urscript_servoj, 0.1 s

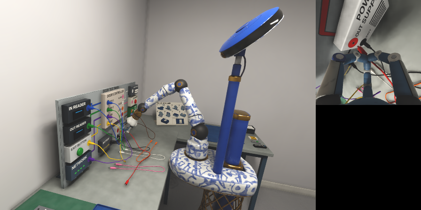R joints 44 33 39 109 138 -17 21, 621 -98 123, 53 1 -84, -84 -2 -53, 0, tips 0 -9 132, 7 1 134, -7 1 134. Torso joints 577. Base. Camera 137 1055 663, 19 -95 -24, -97 -22 8
servoj([0.7678, 0.5682, 0.6840, 1.8942, 2.4076, -0.2952, 0.3709])
rq_move(255)
set_thumb([0.000, -0.009, 0.132])
set_index([0.007, 0.001, 0.134])
set_middle([-0.007, 0.001, 0.134])
set_torso([0.577])
set_base([0.000, 0.000, 0.0000])

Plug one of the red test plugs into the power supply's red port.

servoj([0.7140, 0.5329, 0.5858, 1.9519, 2.3596, -0.1490, 0.4372])
rq_move(248)
set_thumb([0.000, 0.001, 0.124])
set_index([-0.012, -0.007, 0.117])
set_middle([0.013, -0.007, 0.117])
set_base([0.000, 0.000, 0.0002])
